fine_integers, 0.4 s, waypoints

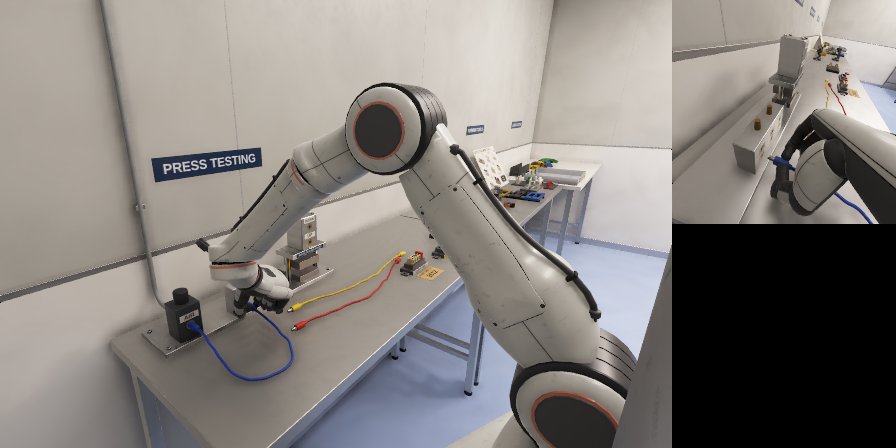R 723 202 35, 39 18 -90, 42 -91 0, 0, tips 26 51 154, 26 80 156, 9 64 88, -14 62 79, -31 60 72. Base. Camera -102 382 529, 85 -44 -30, -46 -89 -1
72259,20213,3525,-29059,-6402,-6642,0,2584,5075,15387,2582,8015,15636,942,6395,8831,-1428,6187,7931,-3136,5979,7171,0,0,0

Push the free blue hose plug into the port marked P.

72587,20410,3577,-29050,-6791,-6193,0,2802,6286,14808,2788,6847,14945,940,6392,8842,-1443,6199,7921,-3087,5969,7095,-7,4,2
